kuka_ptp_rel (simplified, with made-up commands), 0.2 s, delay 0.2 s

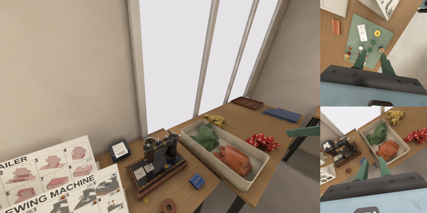R joints 132 96 -89 128 -86 77 22, 376 -409 1249, 66 17 -73, 24 -97 -1, 30. L joints 99 147 -93 125 -91 88 -67, 21 597 1030, -1 -2 -100, -71 -71 1, 41. Torso joints 509. Base. Camera 116 2 1464, 89 2 -45, 2 -100 0

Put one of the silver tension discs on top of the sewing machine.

R: PTP_REL {A1 0.03, A2 -0.01, A3 0.05, A4 0.05, A5 0.01, A6 0.04, A7 0.06}
L: PTP_REL {A1 0.40, A2 -0.61, A3 -4.66, A4 -6.51, A5 -1.13, A6 -3.64, A7 -2.52}
